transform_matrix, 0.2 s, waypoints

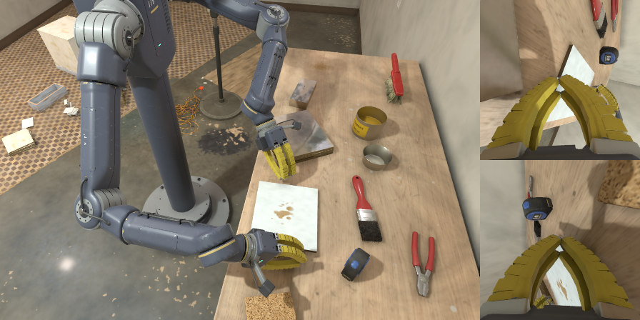R 589 -598 911, 83 23 -51, -49 -14 -86, 0. L 548 -348 910, 47 -58 -67, 41 -52 75, 0. Camera 493 -934 1640, -10 65 -75, 99 14 -1
right matrix: 0.272 -0.494 0.826 0.589 -0.962 -0.138 0.234 -0.598 -0.002 -0.858 -0.513 0.911; gripper: 0.000
left matrix: 0.781 0.415 0.468 0.548 0.625 -0.521 -0.581 -0.348 0.003 0.746 -0.666 0.910; gripper: 0.000

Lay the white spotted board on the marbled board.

right matrix: 0.272 -0.493 0.826 0.589 -0.962 -0.139 0.234 -0.596 -0.001 -0.859 -0.512 0.899
left matrix: 0.781 0.415 0.467 0.548 0.624 -0.522 -0.581 -0.349 0.002 0.746 -0.666 0.897
